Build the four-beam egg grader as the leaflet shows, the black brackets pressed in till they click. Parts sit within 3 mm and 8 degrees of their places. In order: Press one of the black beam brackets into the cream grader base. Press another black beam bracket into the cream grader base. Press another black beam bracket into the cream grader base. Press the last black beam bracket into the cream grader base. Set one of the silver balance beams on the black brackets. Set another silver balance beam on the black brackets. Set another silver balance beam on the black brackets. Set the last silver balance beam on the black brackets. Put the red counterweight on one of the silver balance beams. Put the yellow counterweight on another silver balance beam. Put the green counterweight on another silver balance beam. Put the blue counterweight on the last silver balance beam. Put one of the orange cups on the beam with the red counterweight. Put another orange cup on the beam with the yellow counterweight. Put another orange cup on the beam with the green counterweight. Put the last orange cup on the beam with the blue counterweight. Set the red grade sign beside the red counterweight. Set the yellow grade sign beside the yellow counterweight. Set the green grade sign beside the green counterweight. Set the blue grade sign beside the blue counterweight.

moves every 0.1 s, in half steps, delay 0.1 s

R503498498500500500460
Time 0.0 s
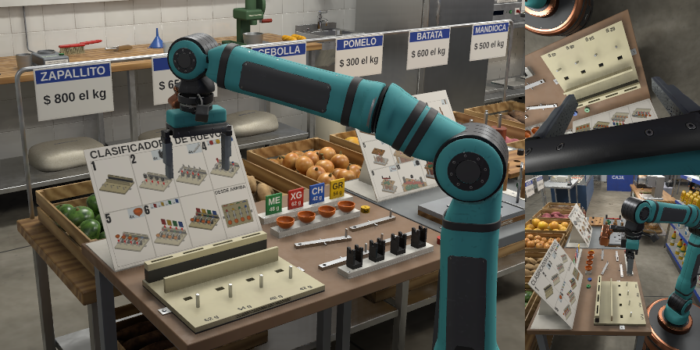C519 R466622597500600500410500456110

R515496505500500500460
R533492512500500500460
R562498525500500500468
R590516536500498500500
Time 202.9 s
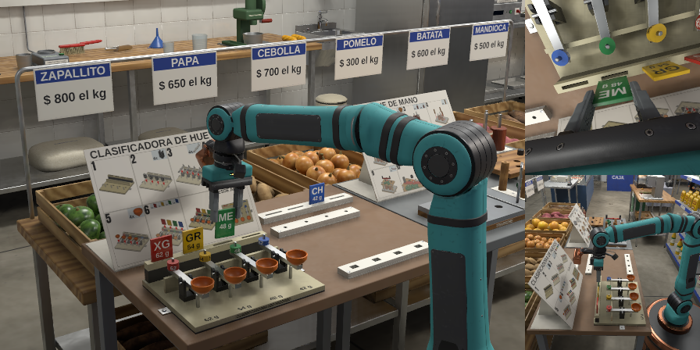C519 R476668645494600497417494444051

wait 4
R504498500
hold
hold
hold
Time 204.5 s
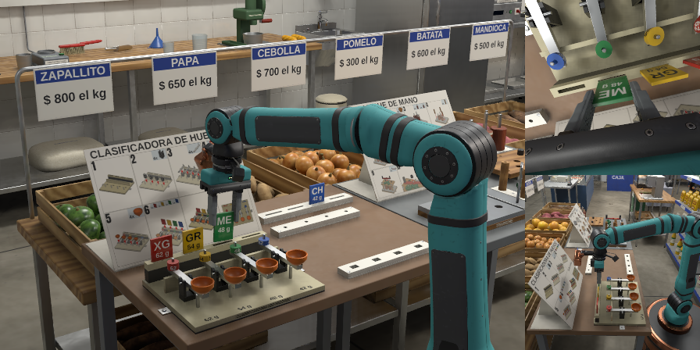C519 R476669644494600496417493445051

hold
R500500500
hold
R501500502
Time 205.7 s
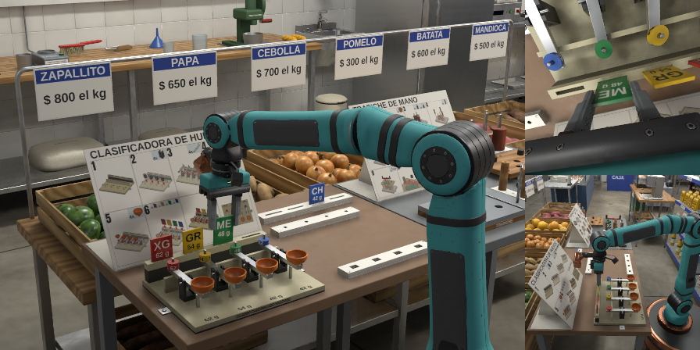C519 R475672645497600498417496445051

R501510497502500496500
R502508499
R502506499
hold
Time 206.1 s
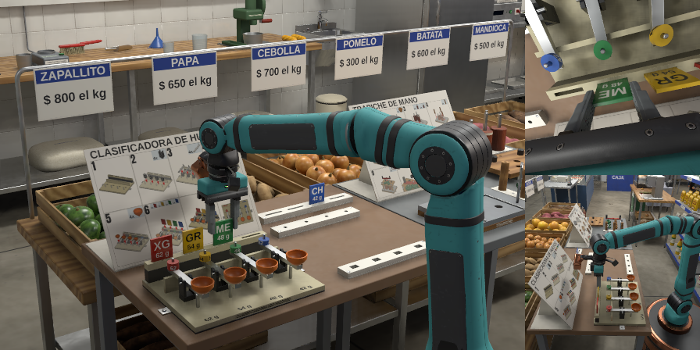C519 R475674644499600500417499444051

hold
hold
R503498498500500500513
hold
hold
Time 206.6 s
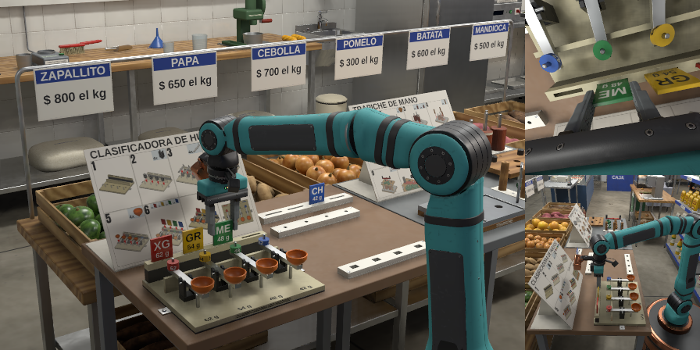C519 R475674644499600500417499444064

hold
R503482501
R503456501
R514430512
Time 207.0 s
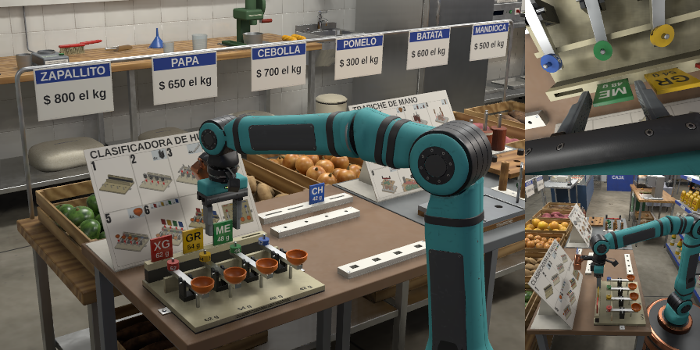C519 R475672644500600500417499444064

R534414533
R560422560
R578444581
R589472593
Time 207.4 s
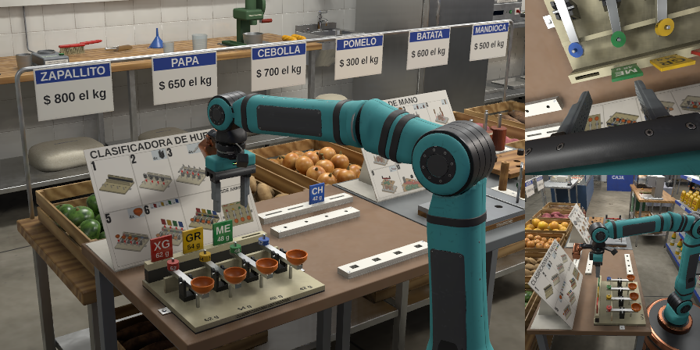C519 R483659653499600500417499444064

R594492597
R595504599
R595508602502498499500
R590510605
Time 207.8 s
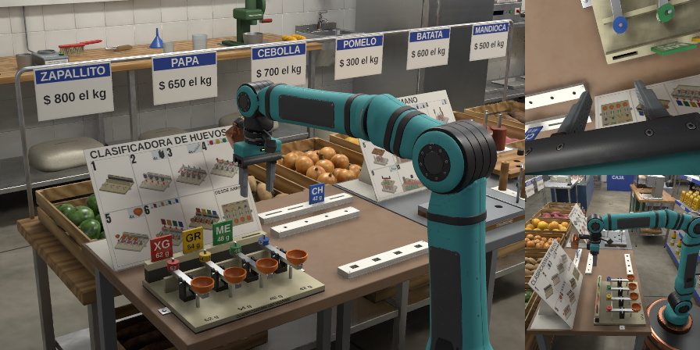C519 R499659670499600499417499444064

R587510608
R582510612
R577510615
R572510618
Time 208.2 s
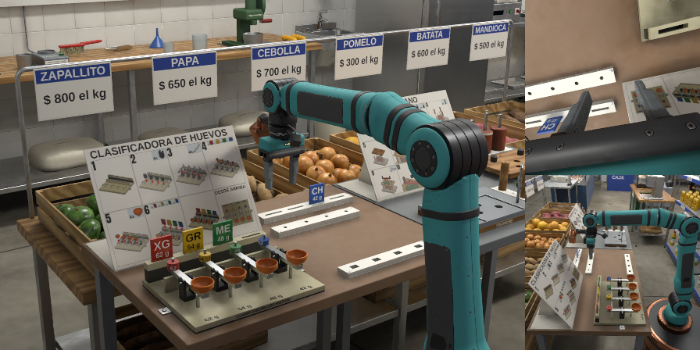C519 R513661690499600499417499444064

R568510620
R565510622
R561510622
R558514622
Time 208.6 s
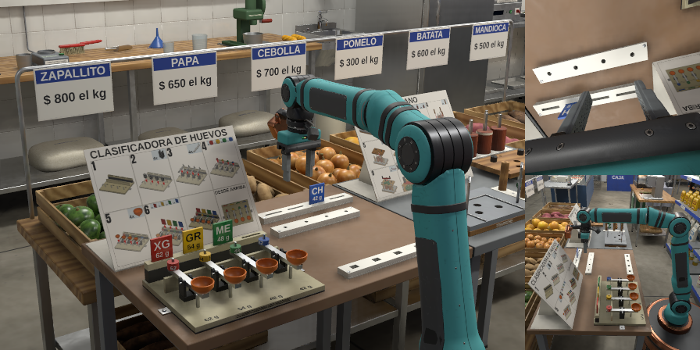C519 R525663711499600499417499444064

R558518622501498497500
R557528617
R554540612
R542548589
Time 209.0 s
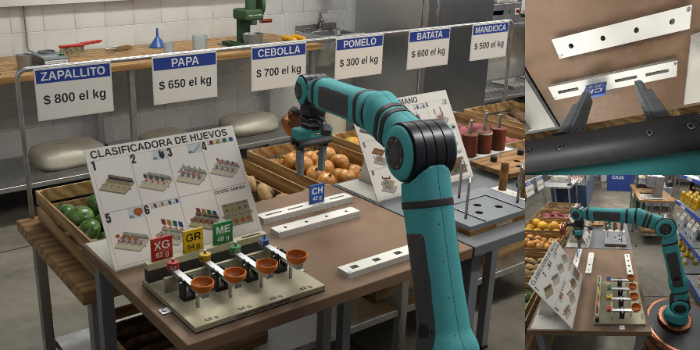C519 R535667732500600499418499443064

R526550559
R514538527
R505522509
hold
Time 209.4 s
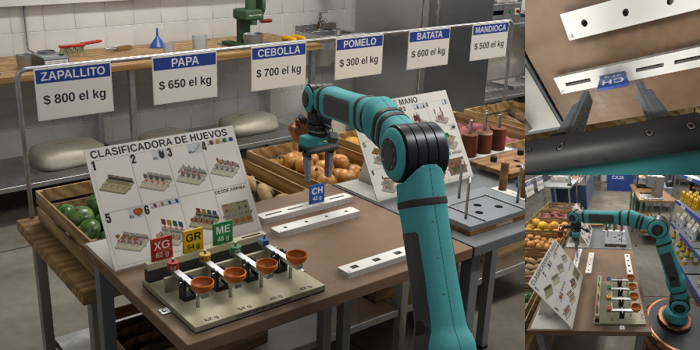C519 R538675741500600499418499443064

hold
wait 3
R497496495
hold
R497496495
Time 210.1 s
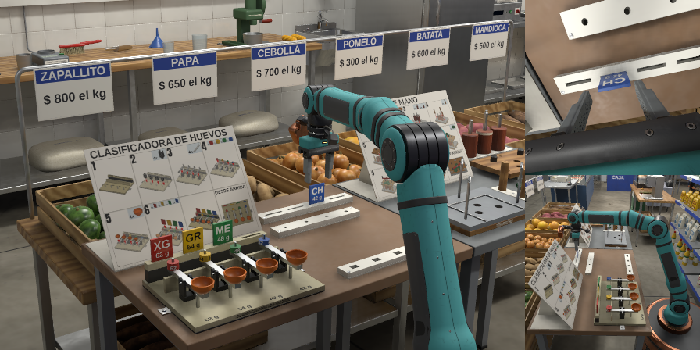C519 R538675740500600500418500443064

R498498497
hold
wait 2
R499518498502502499500
R499538498
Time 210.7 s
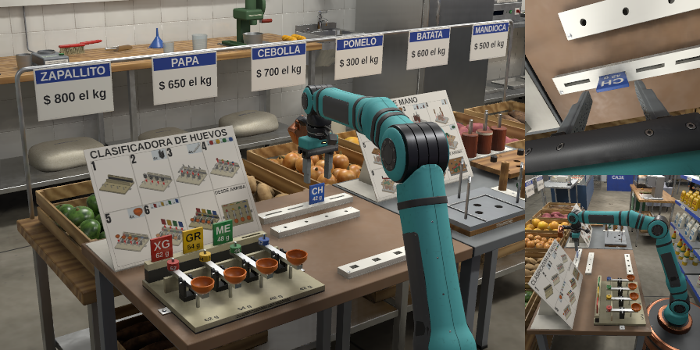C519 R538675740500600500418500443064

R499552498
R500544500501502502500
R501528497
R501510497
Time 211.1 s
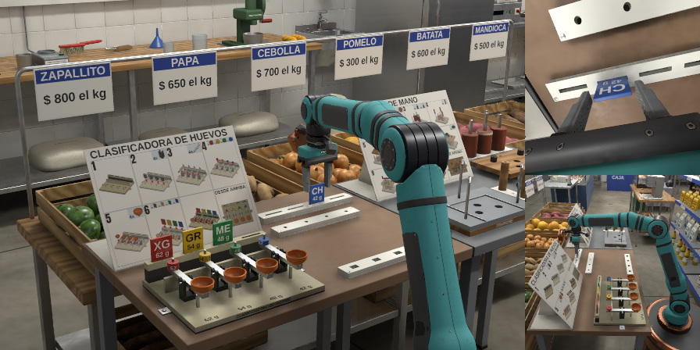C519 R538684740500600500417500444064

hold
hold
R500496500500500500477
hold
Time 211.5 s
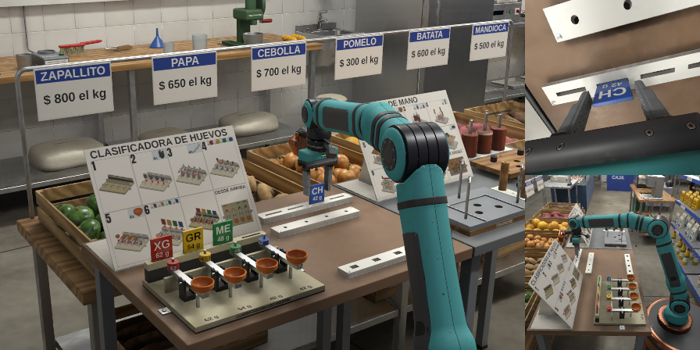C519 R538685740500600500417500445056

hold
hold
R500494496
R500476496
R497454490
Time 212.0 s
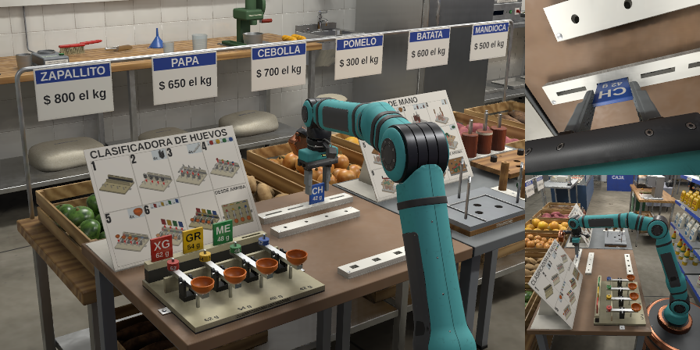C519 R538684740500600500417500445051

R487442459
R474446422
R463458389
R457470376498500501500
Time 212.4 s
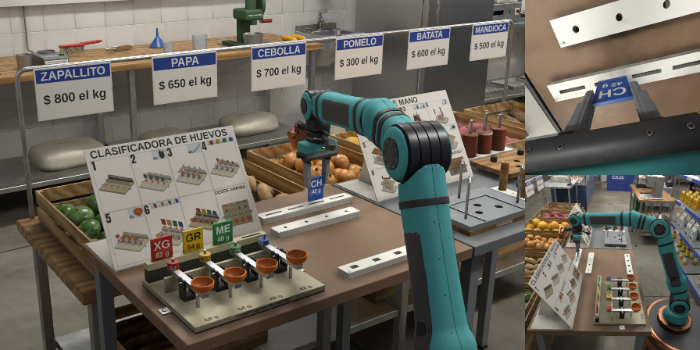C519 R535676732500600500417500445052

R455480373498500504500
R455486373
R452486372498500504500
R451486373498500504500
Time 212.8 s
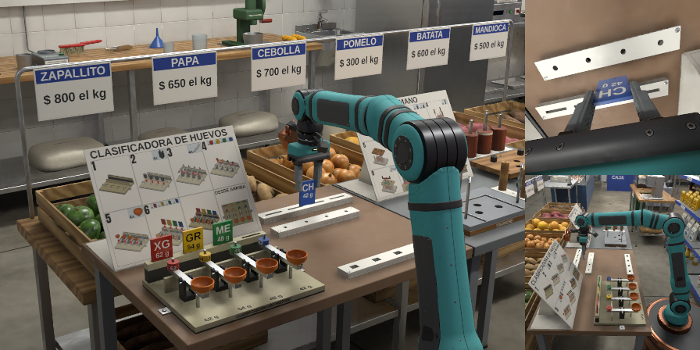C519 R527673711498600500417499445051

R445486374
R439486378496500505500
R433484382
R428484385
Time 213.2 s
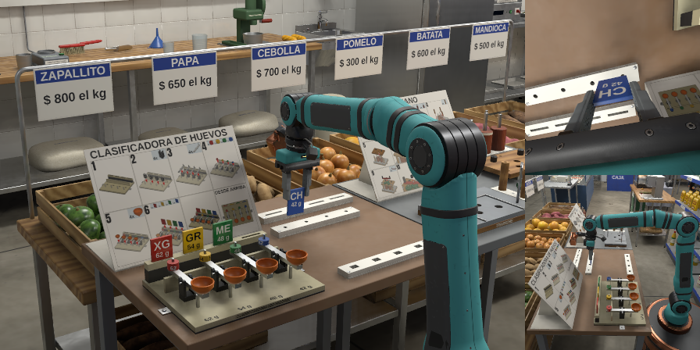C519 R518671689497600499417497445051

R422484388497500502500
R420486392498500504500
R418486396
R420488403498500504500
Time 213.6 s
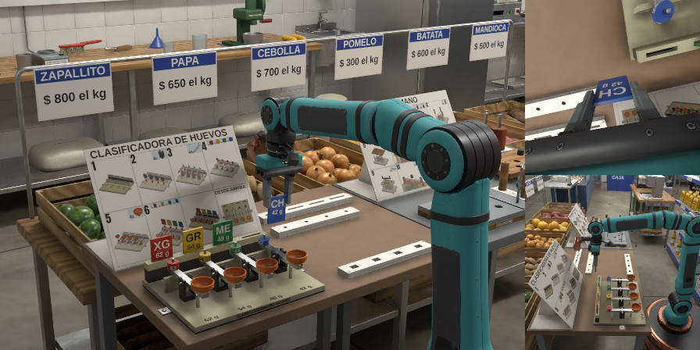C519 R504668670495600498417495445051

R435492420
R453498442
R473500467
hold
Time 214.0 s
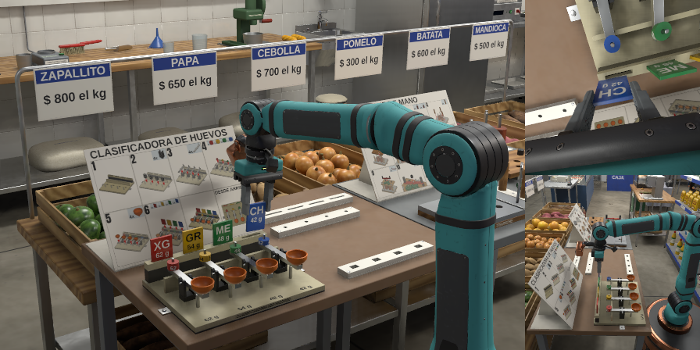C519 R493668656495600497417494445051

hold
hold
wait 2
R504498500
hold
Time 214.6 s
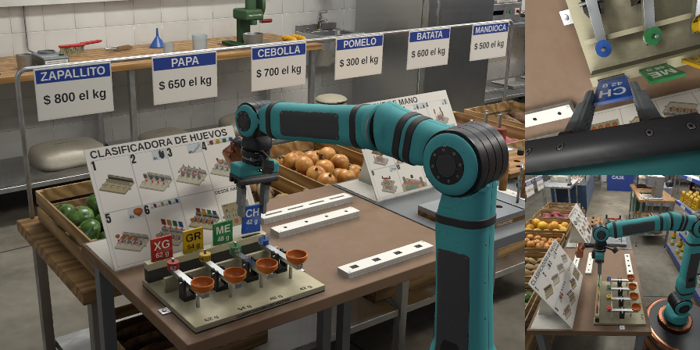C519 R492668656494600497417493445051

hold
R503498501
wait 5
R501498497
R500502496
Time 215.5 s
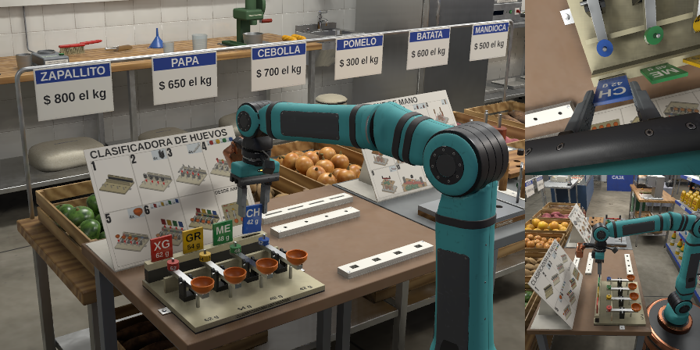C519 R492668656494600497417493445051

R500504496
R502506496
R503504498
R502502499
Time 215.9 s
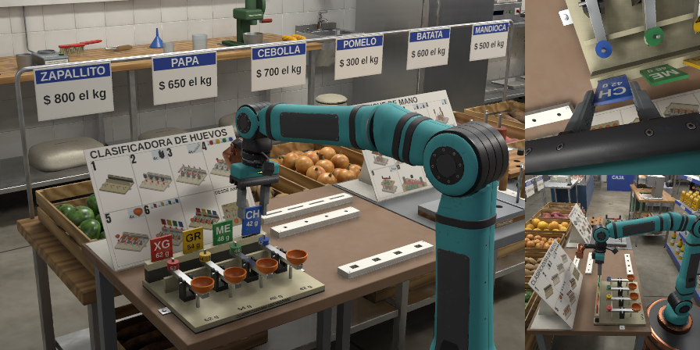C519 R492669655494600497417493445051

hold
R500498500
R501498502
R501498502
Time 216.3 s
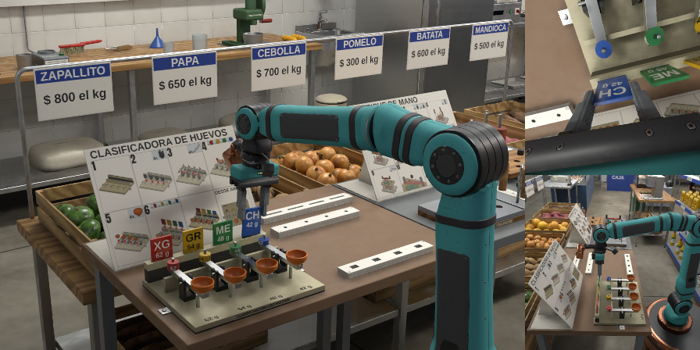C519 R492669655494600497417493445051

R501500502
R503502501
R503504498502500499500
R502506496504500495500
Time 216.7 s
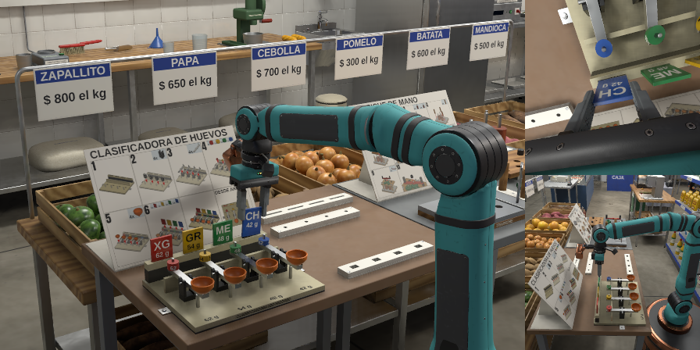C519 R492670656494600497417493445051

R499506494506498491500
R498508497
R498510497503500493500
R501512497
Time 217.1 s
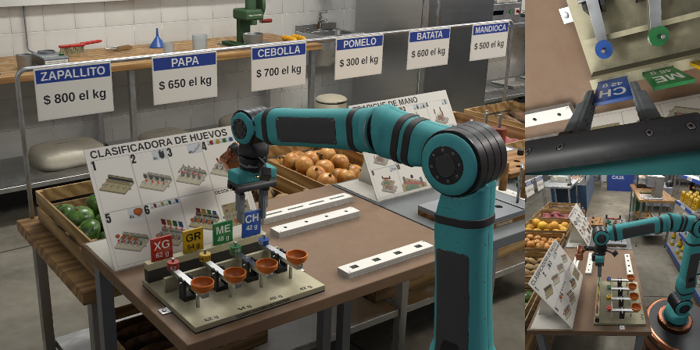C519 R492672655499600500417499444051

R501510497
hold
hold
hold
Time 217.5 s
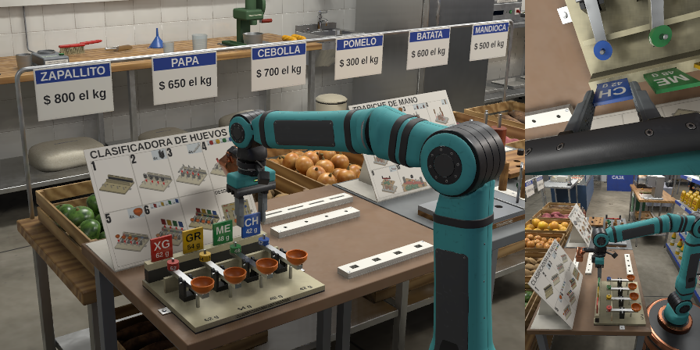C519 R492673655500600500417500444051

R503498498500500500513
hold
hold
R502498499
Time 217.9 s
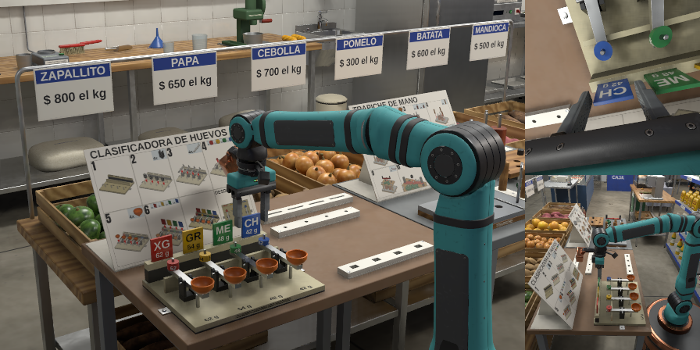C519 R492674655500600500417500444064

R502490499
R502466499
R501436497
R500400493
R502382480
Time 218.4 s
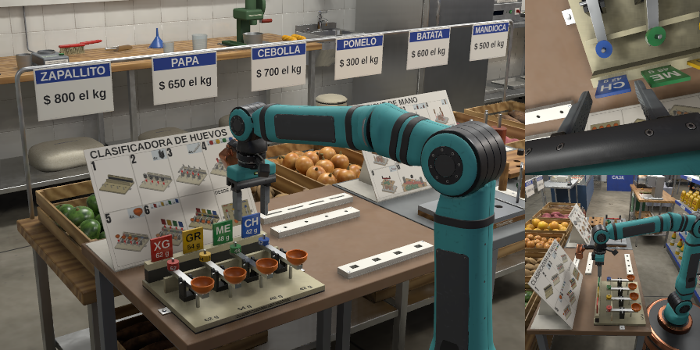C519 R492665655500600500417500444064

R503378458
R503390432
R503408405
R501424387
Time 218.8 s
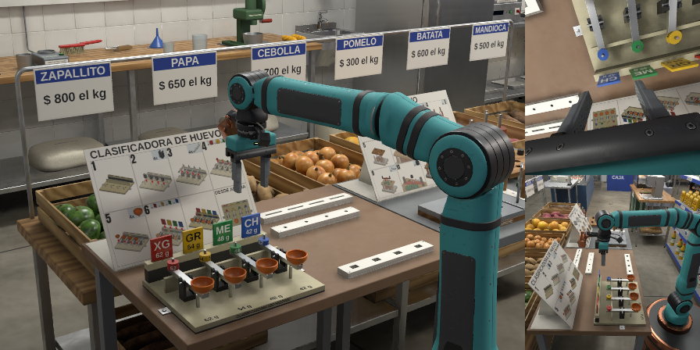C519 R492645645500600500417500445064

R502438377
R504444376
R502446377
R503450386
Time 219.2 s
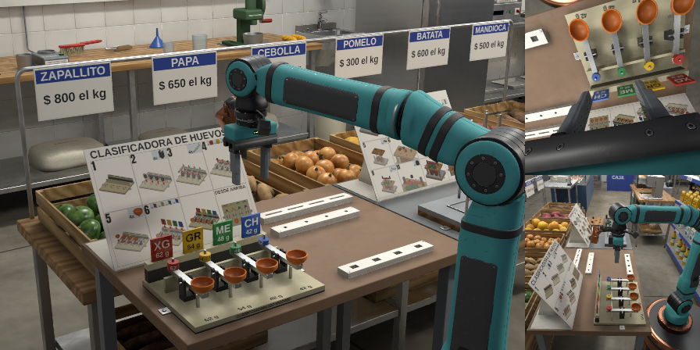C519 R492635624500600501417500445064

R502460407
R503472435
R501486464
hold
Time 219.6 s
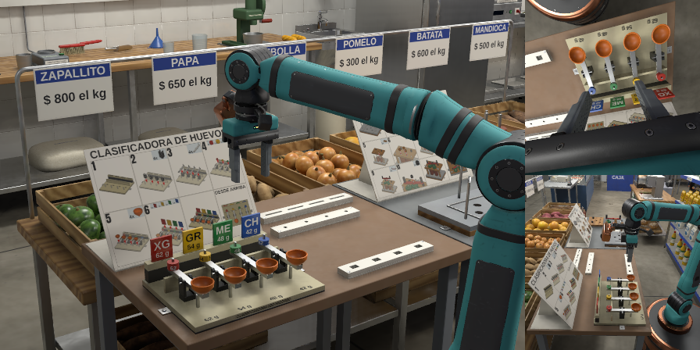C519 R492629611500600501417500444064

hold
hold
hold
hold
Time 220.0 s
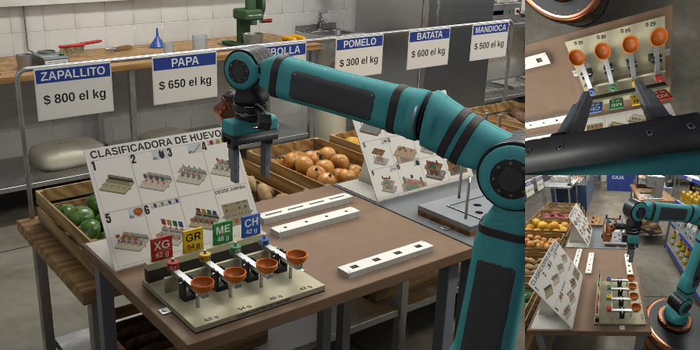C519 R492629610500600500417500444064

hold
hold
hold
hold
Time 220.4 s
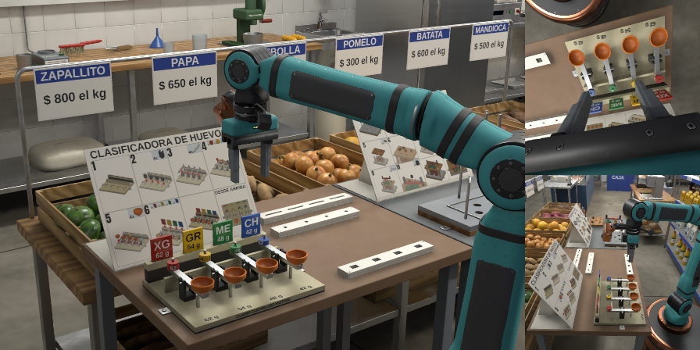C519 R492629610500600500417500444064

done
